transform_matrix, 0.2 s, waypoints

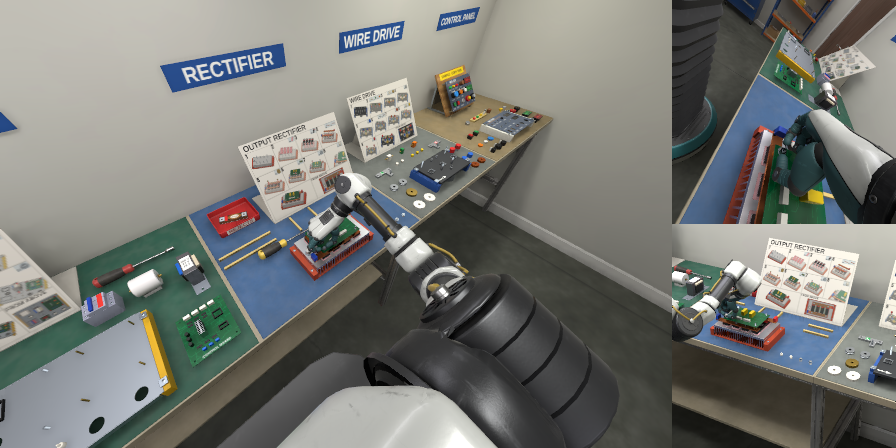R 425 -312 82, 1 9 -100, 17 98 9, 7, tips 17 31 107, 18 62 108, 6 44 74, -10 40 66, -21 39 59. Base. Head -40 48. Camera 54 -55 698, 51 -43 -74, -64 -77 0
matrix: -0.985 0.171 0.014 0.425 0.171 0.981 0.089 -0.312 0.002 0.091 -0.996 0.082; gripper: 0.007; thumb: 0.017 0.031 0.107; index: 0.018 0.062 0.108; middle: 0.006 0.044 0.074; ring: -0.010 0.040 0.066; little: -0.021 0.039 0.059
base: 0.000 0.000 0.000
head: -0.696 0.835

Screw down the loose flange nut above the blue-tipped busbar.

matrix: -0.985 0.173 0.010 0.424 0.173 0.981 0.089 -0.313 0.005 0.090 -0.996 0.082; ring: -0.010 0.040 0.065
